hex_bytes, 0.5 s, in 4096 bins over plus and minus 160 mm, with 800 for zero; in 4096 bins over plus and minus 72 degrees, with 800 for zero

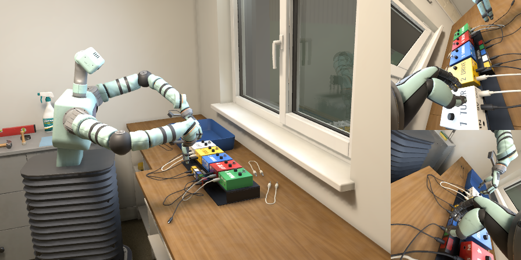R -73 664 1754, 1 100 0, -11 0 99, 20, tips 13 23 104, 20 56 105, 6 56 105. L -39 650 2039, 0 100 0, -77 0 64, 20, tips 13 -23 105, 20 -56 105, 5 -56 105. Base. Camera 804, -2 29 96, 100 5 0

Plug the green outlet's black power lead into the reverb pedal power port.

8E346D7D180480AB9EC028008008008008008008008008008067FD7FF800800800C20800800800800800800800800800800800800
